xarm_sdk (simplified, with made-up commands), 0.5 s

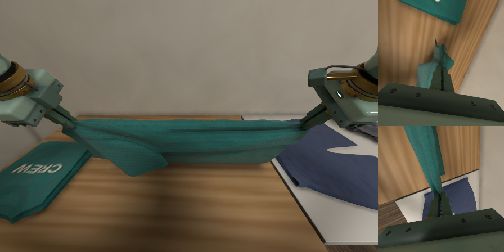R 495 -317 288, 44 0 -90, 90 1 44, 4. L 495 318 290, 44 -1 -90, 90 0 44, 4. Base. Head 0 34. Camera 206 0 474, 83 0 -56, 0 -100 0
right.set_servo_cartesian([495.4, -316.7, 287.7, 153.6, 0.2, 90.4])
right.set_gripper_position(33)
left.set_servo_cartesian([494.6, 317.5, 290.4, 153.6, 0.3, 89.7])
left.set_gripper_position(28)
base.move(0.0, 0.0, 0.0)
head.move(0.0, 34.3)

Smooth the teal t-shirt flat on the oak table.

right.set_servo_cartesian([488.9, -316.3, 343.2, 148.0, 0.2, 90.4])
right.set_gripper_position(41)
left.set_servo_cartesian([488.1, 317.8, 344.7, 148.0, 0.4, 90.1])
left.set_gripper_position(0)
